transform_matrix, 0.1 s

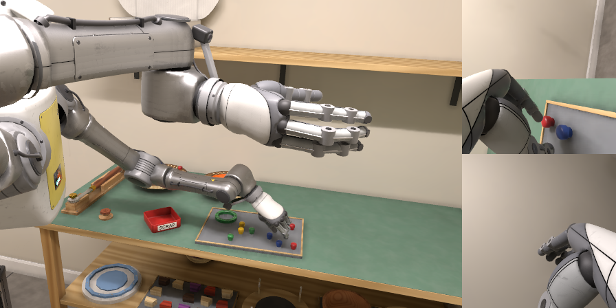R 552 -478 636, 100 -1 0, -1 -99 -13, 104, tips 9 -10 133, 25 112 135, 7 113 135, -11 113 131. L 762 113 62, 48 19 -85, -42 91 -4, 19, tips 14 -26 134, 16 -75 136, 6 -47 80, -11 -43 72. Base. Camera 285 -930 749, 26 90 -34, 96 -26 4
right matrix: 0.000 -0.014 1.000 0.552 -0.129 -0.992 -0.014 -0.478 0.992 -0.129 -0.002 0.636; gripper: 0.104; thumb: 0.009 -0.010 0.133; index: 0.025 0.112 0.135; middle: 0.007 0.113 0.135; ring: -0.011 0.113 0.131
left matrix: -0.767 -0.424 0.482 0.762 -0.380 0.905 0.190 0.113 -0.517 -0.038 -0.855 0.062; gripper: 0.019; thumb: 0.014 -0.026 0.134; index: 0.016 -0.075 0.136; middle: 0.006 -0.047 0.080; ring: -0.011 -0.043 0.072
base: 0.000 0.000 0.000

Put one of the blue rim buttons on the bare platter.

right matrix: -0.001 -0.014 1.000 0.552 -0.128 -0.992 -0.014 -0.479 0.992 -0.128 -0.001 0.636
left matrix: -0.767 -0.424 0.482 0.762 -0.380 0.905 0.190 0.112 -0.517 -0.037 -0.855 0.059; thumb: 0.015 -0.026 0.134
